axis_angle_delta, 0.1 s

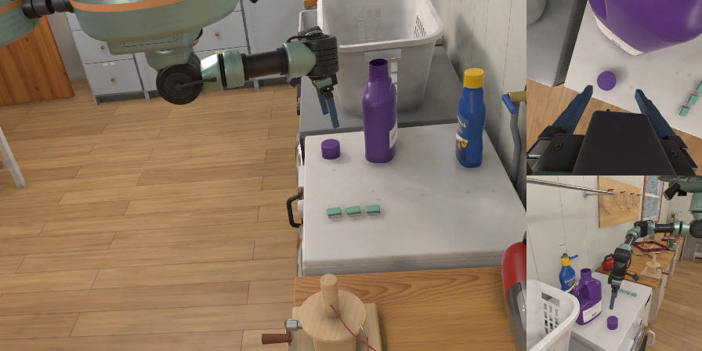R 357 380 991, 13 4 -99, 31 -95 0, 80. Camera 381 -1085 1777, -14 83 -55, 99 7 -14

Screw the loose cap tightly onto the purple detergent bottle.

position: -0.5 1.7 -3.1; rotation: 0.71 -0.33 0.62 0.3
